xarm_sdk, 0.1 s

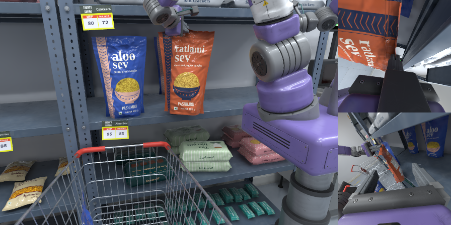R 349 -7 1267, 42 89 -19, 84 -46 -28, 94. L 409 304 1278, 73 -65 -23, 21 -12 97, 2. Camera -472 603 1242, 92 -24 -32, -26 -97 -1
right.set_servo_cartesian([349.1, -6.9, 1267.1, -123.3, -70.1, 6.1])
right.set_gripper_position(850)
left.set_servo_cartesian([409.3, 304.3, 1277.6, 103.5, 2.9, 49.0])
left.set_gripper_position(14)

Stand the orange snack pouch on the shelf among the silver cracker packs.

right.set_servo_cartesian([349.2, -7.2, 1267.1, -123.2, -70.1, 6.0])
left.set_servo_cartesian([432.7, 270.7, 1273.0, 95.8, 1.4, 47.2])
left.set_gripper_position(0)
